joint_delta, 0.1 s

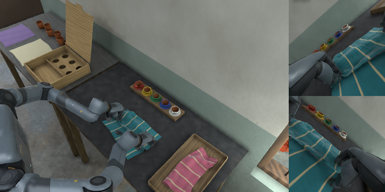R joints 84 52 -107 99 40 -36 82, 647 -74 822, 3 1 -100, 96 29 3, 48, tips 16 14 123, 26 78 125, 6 78 125, -15 78 121. L joints 36 45 -53 110 16 -83 79, 597 149 828, 5 1 -100, -96 -29 -5, 0, tips 15 -37 124, 23 -47 124, 6 -47 124, -13 -47 121. Torso joints 601. Base. Camera 343 -690 1945, 30 61 -73, 90 -44 0

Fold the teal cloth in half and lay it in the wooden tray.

R497498501497497501501499t500500500i500500500m500500500r500500500 L499497497496496504502500t508457476i498523487m500512493r499499500
